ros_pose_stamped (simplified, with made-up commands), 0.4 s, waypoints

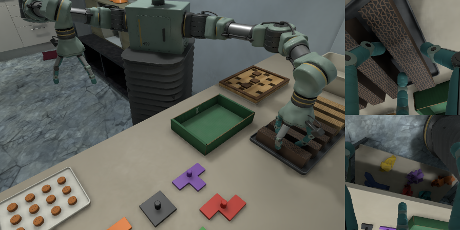R 459 -187 972, 0 0 -100, -71 71 0, 142, tips 0 -82 146, 71 41 146, -71 41 147. L 507 587 868, 0 0 -100, 81 -59 0, 60, tips 0 39 146, 33 -19 147, -33 -19 146. Base. Camera 1089 376 1364, -76 -22 -61, -27 96 -1
right_pose: {position: {x: 0.4593, y: -0.1871, z: 0.9718}, orientation: {x: -0.382, y: 0.924, z: 0.000, w: 0.001}}
right_gripper: {position: 0.1421}
right_thumb: {thumb_x: 0.0000, thumb_y: -0.0818, thumb_z: 0.1464}
right_index: {index_x: 0.0707, index_y: 0.0414, index_z: 0.1461}
right_middle: {middle_x: -0.0712, middle_y: 0.0409, middle_z: 0.1466}
left_pose: {position: {x: 0.5065, y: 0.5871, z: 0.8684}, orientation: {x: -0.891, y: -0.454, z: 0.002, w: 0.001}}
left_gripper: {position: 0.0599}
left_thumb: {thumb_x: 0.0000, thumb_y: 0.0386, thumb_z: 0.1461}
left_index: {index_x: 0.0327, index_y: -0.0188, index_z: 0.1465}
left_middle: {middle_x: -0.0326, middle_y: -0.0187, middle_z: 0.1463}
base: {forward: 0.0000, left: 0.0000, turn_left: 0.000}

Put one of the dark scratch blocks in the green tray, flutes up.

right_pose: {position: {x: 0.4592, y: -0.1872, z: 0.9718}, orientation: {x: -0.382, y: 0.924, z: 0.000, w: 0.001}}
right_thumb: {thumb_x: 0.0000, thumb_y: -0.0821, thumb_z: 0.1466}
right_index: {index_x: 0.0706, index_y: 0.0414, index_z: 0.1462}
right_middle: {middle_x: -0.0709, middle_y: 0.0411, middle_z: 0.1466}
left_pose: {position: {x: 0.5070, y: 0.5871, z: 0.8665}, orientation: {x: -0.891, y: -0.454, z: 0.001, w: 0.001}}
left_gripper: {position: 0.0472}
left_thumb: {thumb_x: 0.0000, thumb_y: 0.0276, thumb_z: 0.1461}
left_index: {index_x: 0.0287, index_y: -0.0168, index_z: 0.1465}
left_middle: {middle_x: -0.0246, middle_y: -0.0137, middle_z: 0.1463}
base: {forward: 0.0000, left: 0.0001, turn_left: 0.000}
